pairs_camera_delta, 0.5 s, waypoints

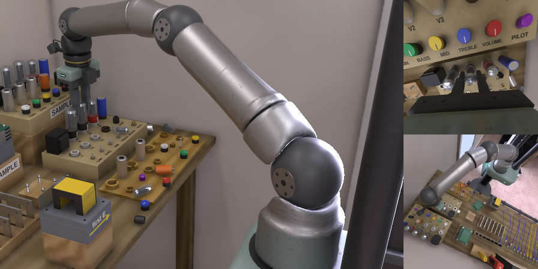R -316 -70 1352, -4 89 45, 49 -38 79, 26. Camera 660, 3 -90 -44

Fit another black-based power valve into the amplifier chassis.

position x=-1 y=+1 z=+2 rotation rx=-0.4 ry=-0.1 rz=-0.4 grip=-26
